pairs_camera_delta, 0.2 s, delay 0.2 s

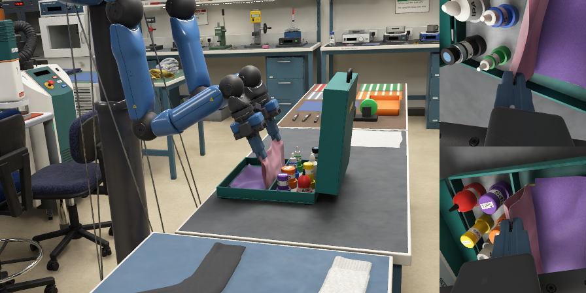R 126 26 1524, 41 90 13, -85 33 41, 2. L 191 -29 1700, 41 90 14, -85 32 41, 2. Base. Camera 586, -6 -96 -28

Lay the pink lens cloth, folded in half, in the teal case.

R: position x=-26 y=+21 z=+16 rotation rx=+0.2 ry=-0.2 rz=+0.7 grip=-2 | L: position x=-27 y=+21 z=+16 rotation rx=+0.1 ry=-0.2 rz=+0.6 grip=-1 | base forward=+0 left=+0 turn_left=+0.0
